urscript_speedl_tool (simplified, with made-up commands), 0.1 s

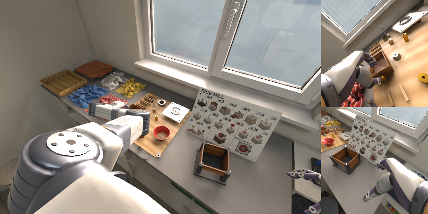R 474 532 138, -42 90 9, 21 0 98, 96, tips 15 -12 123, 21 106 124, 4 106 125, -13 107 122, -28 104 102. L -244 673 640, 16 96 23, -55 28 -79, 42, tips 15 -18 124, 24 -75 125, 6 -75 125, -10 -40 66, -21 -39 59. Base. Camera 753, 0 69 72, 100 0 0

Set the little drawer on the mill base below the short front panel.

right: speedl(in_tool([0.000, 0.000, 0.000, 0.00, 0.00, 0.00]), a=5)
right: rq_move(0)
right: set_thumb([0.000, 0.000, 0.000])
right: set_index([0.000, 0.000, 0.000])
right: set_middle([0.000, 0.000, 0.000])
right: set_ring([0.000, 0.000, 0.000])
right: set_little([0.000, 0.000, 0.000])
left: speedl(in_tool([0.000, 0.000, 0.000, 0.00, 0.00, 0.00]), a=5)
left: rq_move(143)
left: set_thumb([0.000, 0.000, 0.000])
left: set_index([0.000, 0.000, 0.000])
left: set_middle([0.000, 0.000, 0.000])
left: set_ring([0.000, 0.000, 0.000])
left: set_little([0.000, 0.000, 0.000])
set_base([0.000, 0.000, 0.00])
